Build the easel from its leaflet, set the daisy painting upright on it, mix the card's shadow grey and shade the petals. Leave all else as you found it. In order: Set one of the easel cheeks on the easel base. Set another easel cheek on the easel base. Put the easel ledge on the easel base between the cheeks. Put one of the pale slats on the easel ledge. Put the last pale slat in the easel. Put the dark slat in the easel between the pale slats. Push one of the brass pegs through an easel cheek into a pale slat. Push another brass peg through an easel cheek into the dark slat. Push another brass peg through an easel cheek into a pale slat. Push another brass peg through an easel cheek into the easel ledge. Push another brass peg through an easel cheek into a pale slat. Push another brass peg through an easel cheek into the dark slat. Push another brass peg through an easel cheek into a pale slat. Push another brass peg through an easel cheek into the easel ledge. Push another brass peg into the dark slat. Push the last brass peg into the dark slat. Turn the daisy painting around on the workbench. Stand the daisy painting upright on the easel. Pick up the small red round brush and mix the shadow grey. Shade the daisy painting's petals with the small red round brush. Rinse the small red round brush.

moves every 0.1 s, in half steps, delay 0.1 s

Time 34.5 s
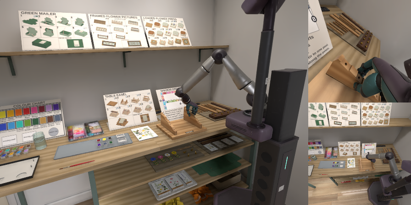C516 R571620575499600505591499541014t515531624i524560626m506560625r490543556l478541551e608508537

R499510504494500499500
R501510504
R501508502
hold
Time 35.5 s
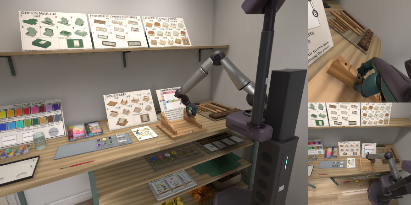C516 R571623576500600502591499541015t515530624i524561626m506561626r490543556l478541551e606510539

Rt500490500i500512499m500511499r500499502l500499501
Rr500497503l500498505
Rt500495500i500508500m500507500r500498506
Ri500502500r500499504
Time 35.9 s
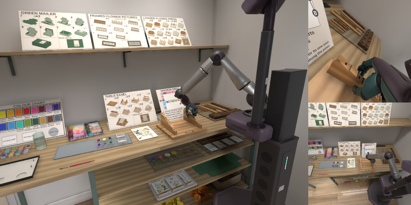C516 R571624576500600502591499541035t515521624i524571625m506571625r490541558l478540553e606510539

Rt500501500
Rr500500502l501500502
hold
Rr500500502
Rr500500502l500500502
Rr500500502
Rr500500502l500500502
hold
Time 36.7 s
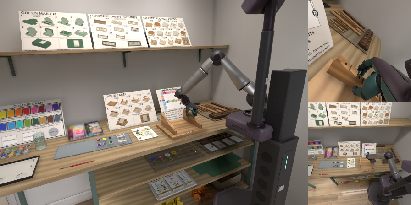C516 R571624576500600502591499541035t515522624i524572626m506572625r490540565l478539559e606510539

R502478500r500500501
R504442501e526476494
R515414516t500499500m500501500e543464494
R533408539
R552422565
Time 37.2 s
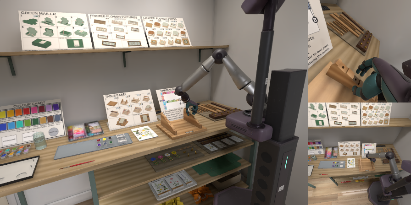C516 R571616576500600502591499541035t515522624i524572626m506572625r490540566l479539560e610507538

R567436585
R575452595
R578462600
R582474603499500498500
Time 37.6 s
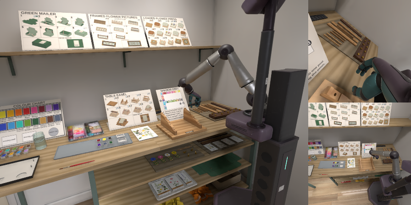C516 R579605587500600502591499541036t515521624i524572626m506572625r490540566l479539560e619501539

R581484605
R583492605
R583496605e527508542
R583498605502502500500
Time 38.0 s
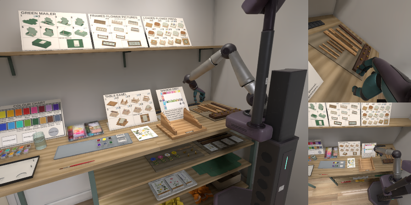C516 R595601607501600501591499541036t515521624i524572626m506572625r490540566l479539560e625500543

R581498605
R581498605
R581498605500500500500
R583500605
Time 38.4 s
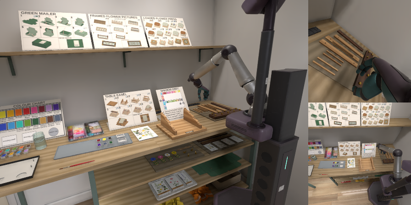C516 R608601626500600501591499541036t515521624i524572626m506572625r490540566l479539560e629502551

R583504605
R583510603
R580520602e525544566
R579534598
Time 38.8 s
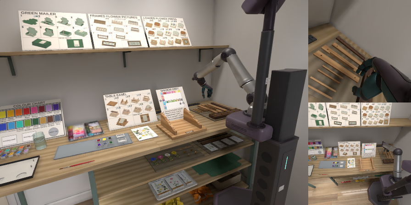C516 R622602644501600500591499541036t515521624i524572626m506572625r490540566l479539560e632507560

R575548595500502500500
R570562590
R564572582
R550582562
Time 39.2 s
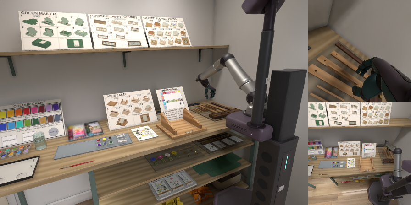C516 R635609661501600500592500540036t515521624i524572626m506572625r490540566l479539560e636517572

R532590537
R513576514
R503546503
hold
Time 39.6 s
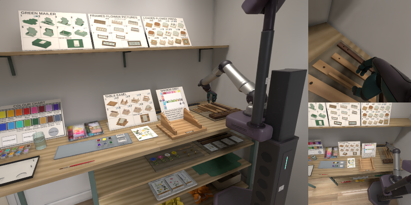C516 R642624670501600499592500540036t515521624i524572626m506573625r490540566l479539560e636529581

R500504498
hold
hold
hold
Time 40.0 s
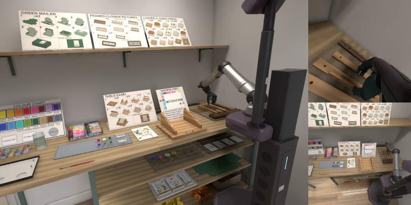C516 R642626670501600500592499540036t515521624i524572626m506573625r490540566l479539560e636530582

hold
hold
R500498498
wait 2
R499516496
R499534496
R501546496500500502500
R500544498
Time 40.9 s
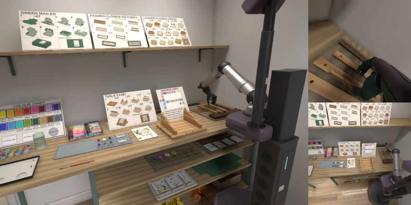C516 R641629670501600500592499540036t515521624i524572626m506573625r490540566l479539560e635531582

R502540499
R500534498e501522511
R500524498
hold
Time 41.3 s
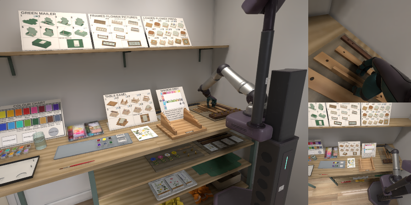C516 R641636669500600500592500540036t515521624i524572626m506573625r490540566l479539560e635535584

hold
Rt500505500i500494500m500496500
hold
Ri500494500m500496500
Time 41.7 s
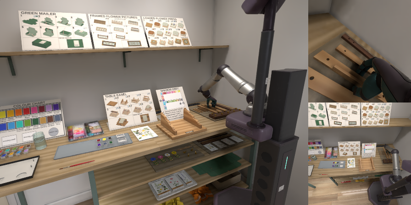C516 R641638670500600500592500540035t515522624i524571626m506572625r490540566l479539560e635536584

Rt500504500i500500499m500496500
Rt500499500m500496500
Ri500501500m500498500
Rt500504499i499495500
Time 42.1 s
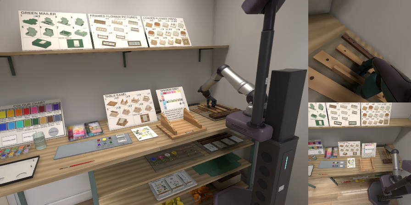C516 R641638670500600500592500540028t515525625i524568625m506568625r490540566l479539560e635536584

Rt501510498i499494500m500498499r500500498l500500498
R502496499t501513497i499492498m500496498r500500497l501500497
R502480499i499494498
R502458499t501512497i499493498m500495498r500500497l501501497
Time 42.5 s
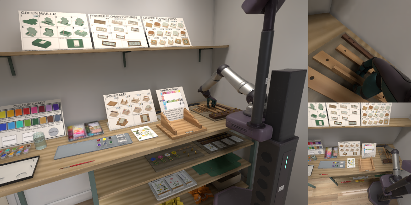C516 R641638670500600500592500540026t515526624i524566626m506567625r490540564l479539558e635536584

R500442498r500500497
R500440498l500500498
R500458498r500500497l500500498
hold
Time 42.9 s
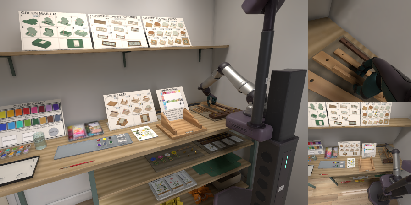C516 R641630669500600500592500540026t515526624i523566625m506567625r490540561l479540555e636531582

Rr500501497l500501498
R502496499
hold
R500492494500498500500r499501498l500501498
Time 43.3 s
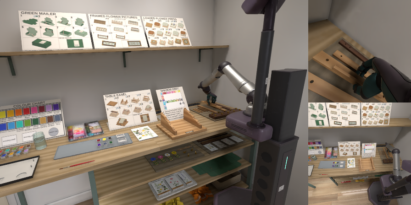C516 R641628670500600500592500540026t515526624i523566625m506567625r490541558l479541553e636530582

R486464474503492497500
R471432451503484495500
R459408432504478493500
R457400425504476493500e498406419
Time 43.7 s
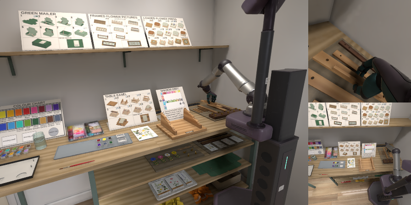C516 R639623666501600501590499544026t515526624i523566625m506567625r490542556l478542551e635525578

R457400425504474493500
R455400425503476495500
R454404420503476495500
R449412415504474493500
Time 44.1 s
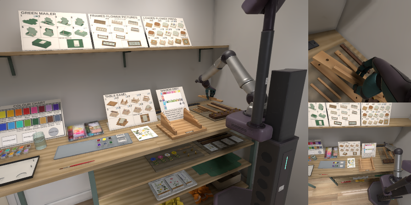C516 R632606654505600504582494556026t515526624i523566625m506567625r490542556l478542551e635509563

R445428406506470491500
R441444399508466492500
R438466392508464492500
R435482387510462494500
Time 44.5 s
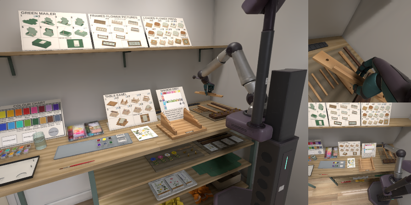C516 R622592639508599509571488569026t515526624i523566625m506567625r490542556l478542551e636497546

R434494385510462494500
R434498385510462494500
R434500385510462492500
R434500387510462492500
